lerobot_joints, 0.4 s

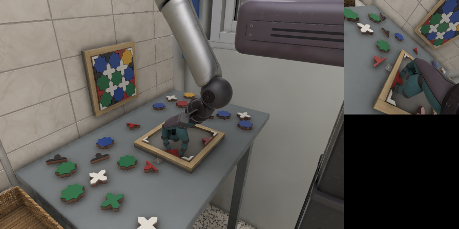R joints -5 94 10 121 11 -72 -5, 321 79 32, 0 0 -100, 100 -1 0, 19, tips 15 23 124, 15 71 126, 6 43 72, -10 40 63, -21 39 59. Torso joints 972. Base. Camera -7 540 449, 52 -71 -47, -81 -59 -1
{"j1.pos": -5.5, "j2.pos": 93.8, "j3.pos": 9.6, "j4.pos": 120.7, "j5.pos": 11.5, "j6.pos": -72.5, "j7.pos": -5.1, "grip.pos": 20, "thumb_x.pos": 15.1, "thumb_y.pos": 23.1, "thumb_z.pos": 124.3, "index_x.pos": 15.0, "index_y.pos": 70.8, "index_z.pos": 125.7, "middle_x.pos": 6.4, "middle_y.pos": 43.2, "middle_z.pos": 71.8, "ring_x.pos": -9.6, "ring_y.pos": 40.1, "ring_z.pos": 63.1, "little_x.pos": -21.0, "little_y.pos": 38.7, "little_z.pos": 58.9, "t1.pos": 972.1, "forward.pos": 0.0, "left.pos": 0.0, "turn_left.pos": 0.0}

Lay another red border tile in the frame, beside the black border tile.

{"j1.pos": -8.5, "j2.pos": 88.0, "j3.pos": 18.7, "j4.pos": 122.0, "j5.pos": 25.5, "j6.pos": -71.3, "j7.pos": -8.2, "grip.pos": 20, "thumb_x.pos": 15.1, "thumb_y.pos": 22.9, "thumb_z.pos": 124.3, "index_x.pos": 14.6, "index_y.pos": 70.6, "index_z.pos": 125.7, "middle_x.pos": 6.5, "middle_y.pos": 43.2, "middle_z.pos": 73.9, "ring_x.pos": -9.6, "ring_y.pos": 40.1, "ring_z.pos": 65.6, "little_x.pos": -20.7, "little_y.pos": 38.8, "little_z.pos": 59.3, "t1.pos": 971.8, "forward.pos": 0.0, "left.pos": 0.0, "turn_left.pos": 0.0}
